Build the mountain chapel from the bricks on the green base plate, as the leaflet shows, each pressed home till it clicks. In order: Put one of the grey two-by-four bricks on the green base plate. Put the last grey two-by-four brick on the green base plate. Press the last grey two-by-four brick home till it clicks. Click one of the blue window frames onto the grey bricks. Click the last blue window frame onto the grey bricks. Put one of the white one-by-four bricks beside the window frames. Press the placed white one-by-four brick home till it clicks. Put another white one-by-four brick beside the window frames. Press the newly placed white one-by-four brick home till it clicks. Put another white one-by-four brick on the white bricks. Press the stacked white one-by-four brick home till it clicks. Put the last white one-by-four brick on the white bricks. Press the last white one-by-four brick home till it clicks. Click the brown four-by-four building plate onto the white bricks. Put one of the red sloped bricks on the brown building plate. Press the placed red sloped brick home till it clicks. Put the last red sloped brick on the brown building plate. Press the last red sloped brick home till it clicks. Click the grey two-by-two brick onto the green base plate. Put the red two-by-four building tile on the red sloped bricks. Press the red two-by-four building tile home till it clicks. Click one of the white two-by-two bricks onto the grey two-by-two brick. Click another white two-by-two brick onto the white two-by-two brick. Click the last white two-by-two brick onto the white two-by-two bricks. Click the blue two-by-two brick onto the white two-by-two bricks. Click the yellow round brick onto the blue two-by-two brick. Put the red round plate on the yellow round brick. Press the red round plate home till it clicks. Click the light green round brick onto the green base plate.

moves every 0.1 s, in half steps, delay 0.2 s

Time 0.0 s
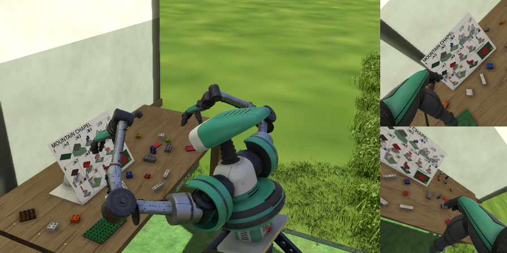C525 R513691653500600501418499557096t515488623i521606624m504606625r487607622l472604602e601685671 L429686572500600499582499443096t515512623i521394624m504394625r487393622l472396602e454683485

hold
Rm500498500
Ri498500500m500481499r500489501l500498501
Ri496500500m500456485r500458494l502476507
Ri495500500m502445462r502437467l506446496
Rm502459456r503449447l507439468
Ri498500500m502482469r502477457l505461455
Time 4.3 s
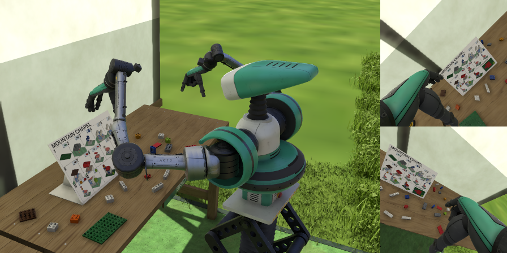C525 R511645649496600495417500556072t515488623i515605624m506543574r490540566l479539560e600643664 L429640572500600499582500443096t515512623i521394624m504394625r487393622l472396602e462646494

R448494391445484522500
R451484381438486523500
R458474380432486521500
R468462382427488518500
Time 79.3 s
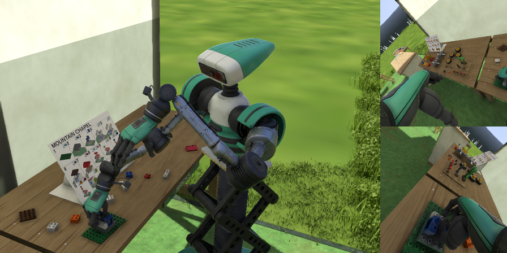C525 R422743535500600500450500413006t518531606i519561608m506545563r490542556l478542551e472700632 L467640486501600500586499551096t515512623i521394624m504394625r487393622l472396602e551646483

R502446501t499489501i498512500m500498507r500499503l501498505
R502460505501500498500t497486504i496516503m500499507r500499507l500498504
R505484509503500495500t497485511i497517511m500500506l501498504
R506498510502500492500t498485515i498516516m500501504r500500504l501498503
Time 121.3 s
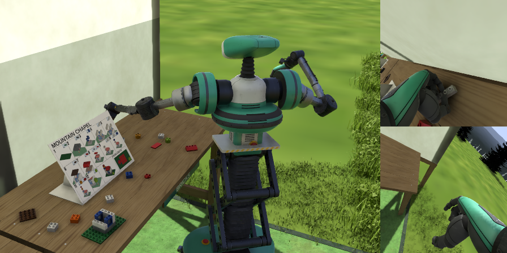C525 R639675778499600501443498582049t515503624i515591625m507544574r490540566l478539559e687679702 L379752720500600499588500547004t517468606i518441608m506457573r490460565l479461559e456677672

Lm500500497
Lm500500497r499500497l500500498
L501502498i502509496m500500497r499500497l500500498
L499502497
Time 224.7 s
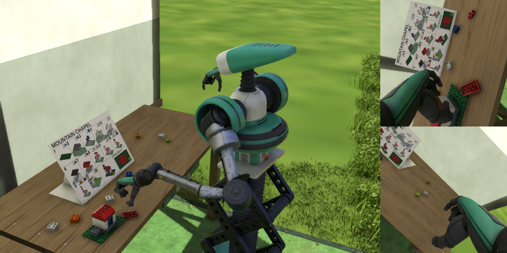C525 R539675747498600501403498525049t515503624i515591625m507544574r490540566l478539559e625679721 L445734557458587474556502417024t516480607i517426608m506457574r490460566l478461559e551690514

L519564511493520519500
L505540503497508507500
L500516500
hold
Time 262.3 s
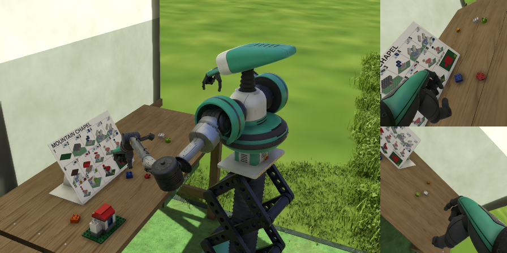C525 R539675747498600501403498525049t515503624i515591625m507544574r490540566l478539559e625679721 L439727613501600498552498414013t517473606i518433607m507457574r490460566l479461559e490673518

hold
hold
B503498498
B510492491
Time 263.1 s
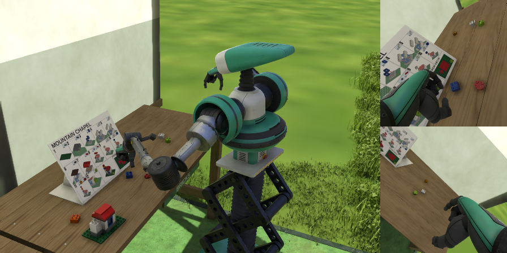C525 R542674753498600501404498528049t515503624i515591625m507544574r490540566l478539559e627679724 L439730625501600500548499412013t517473606i518433607m507457574r490460566l479461559e487676526

B532472472
B525479478
B515488487
hold
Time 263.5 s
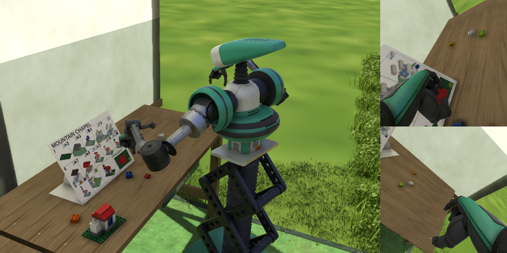C525 R550675774498600500406499535049t515503624i515591625m507544574r490540566l478539559e633679738 L438730653501600499541498409013t517473606i518433607m507457574r490460566l479461559e477676552

hold
hold
hold
hold
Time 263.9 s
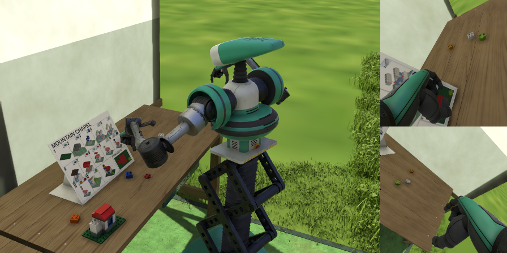C525 R552675777498600501407498537049t515503624i515591625m507544574r490540566l478539559e635679741 L437730660501600499539499408013t517473606i518433607m507457574r490460566l479461559e474676559

hold
L500500500
hold
hold
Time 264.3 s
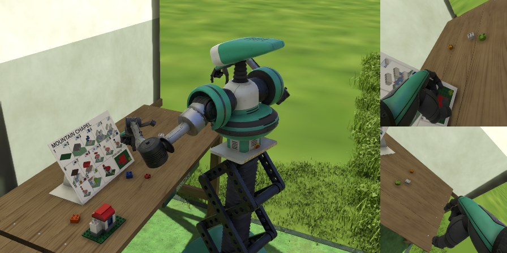C525 R552675778498600501407498537049t515503624i515591625m507544574r490540566l478539559e635679741 L438730661501600499539499408013t517473606i518433607m507457574r490460566l479461559e474676559

hold
L509500527500502500500
L520500556500504500500
L530500585501510498500
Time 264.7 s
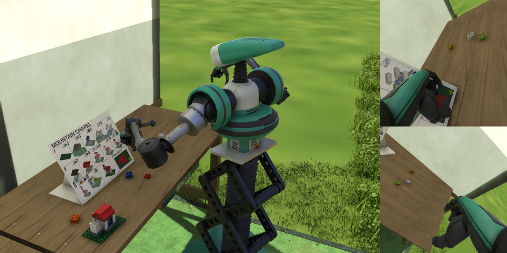C525 R552675778498600501407498537049t515503624i515591625m507544574r490540566l478539559e635679741 L438730660501600499539499408013t517473606i518433607m507457574r490460566l479461559e474676559

L538500607502516496500
L543498623502522496500
L547498629502524496500
L547498629502526496500
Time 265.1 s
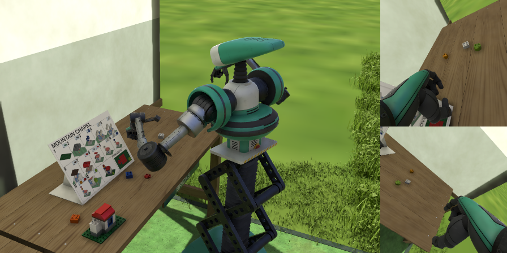C525 R552675778499600501407498537049t515503624i515591625m507544574r490540566l478539559e635679741 L443730676502600499533499406013t517473606i518433607m507457574r490460566l479461559e472687572

L547498629502526496500
L545498628503528495500
L546502626503528495500
L546508626503526495500
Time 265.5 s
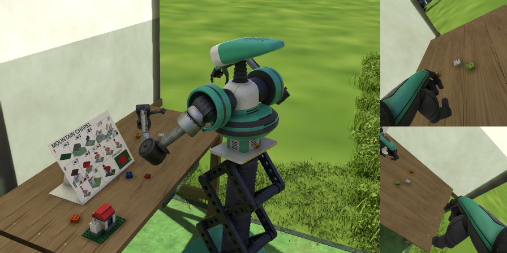C525 R552675778499600501407498537049t515503624i515591625m507544574r490540566l478539559e635679741 L454730706506600499513498401013t517473606i518433607m507457574r490460566l479461559e470697598

L545518624502522496500
L539534612502520496500
L533550593502516496500
L520558556503510499500
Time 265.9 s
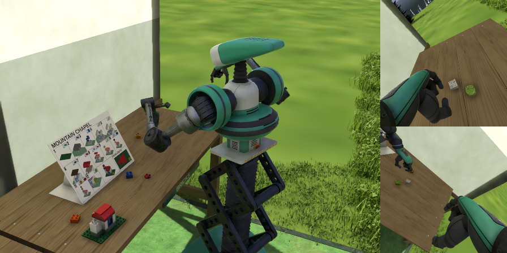C525 R552675778499600501407498537049t515503624i515591625m507544574r490540566l478539559e635679741 L464733731509600497494498400013t517473606i518433607m507457574r490460566l479461559e472696624

L508554524
L498534504
L498514499
hold
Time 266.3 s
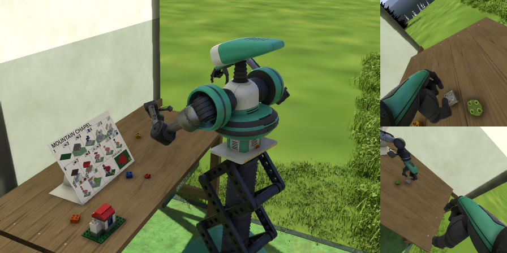C525 R552675778498600501407498537049t515503624i515591625m507544574r490540566l478539559e635679741 L468743742510599497487498401013t517473606i518433607m507457574r490460566l479461559e478694638

hold
L498510499501500498500
L499522497
L499530497
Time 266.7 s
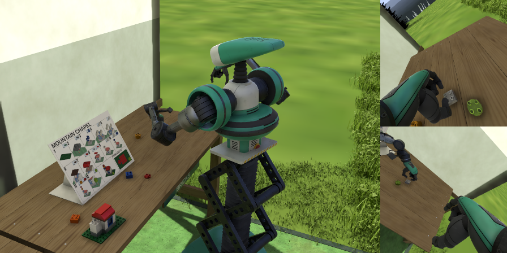C525 R552675778498600501407498537049t515503624i515591625m507544574r490540566l478539559e635679741 L468744742510600498487499401013t517473606i518433607m507457574r490460566l479461559e479695638

L501528498
L500522500
L500516500t501497500i500502500
L500508500t501495500i500504500
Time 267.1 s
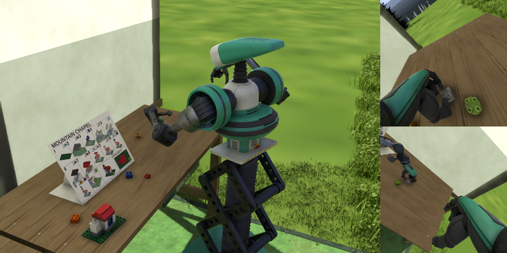C525 R552675778498600501407498537049t515503624i515591625m507544574r490540566l478539559e635679741 L468749741510599498487499401013t517473606i518433607m507457574r490460566l479461559e480696638

L500504500i500504500
Lt500497500i500504500
Lt499503500
Lt500500499i501502499r500500499
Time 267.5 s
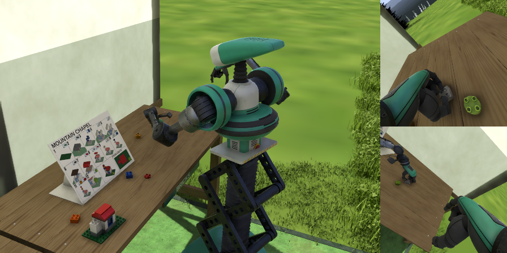C525 R552675778498600501407498537049t515503624i515591625m507544574r490540566l478539559e635679741 L468752741510599498487499401008t518469606i518436607m507457574r490460566l479461559e481696639

Lt500496498i501505498m500500497r500500497l500500498
Lt501493497i501506497
Lt500495498i500505498m500500497r500500497l501500497
L500496500t500498499i500503498m500500497r500500497
L499470497m500500497l501499498
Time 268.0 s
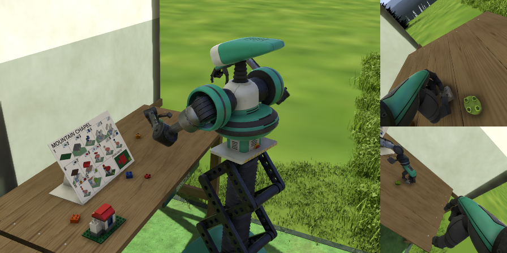C525 R552675778498600501407498537049t515503624i515591625m507544574r490540566l478539559e635679741 L468751742510599498487499401008t517470606i518438607m507457572r490460564l479461558e481696639

L498436495m500500497r500500497l500500498
L495402482t500496498i501506498m500500497l500500498
L492386465m500500497r500500497l500500498
L487384443498500499500t500495498i501507498m500500497l500499498
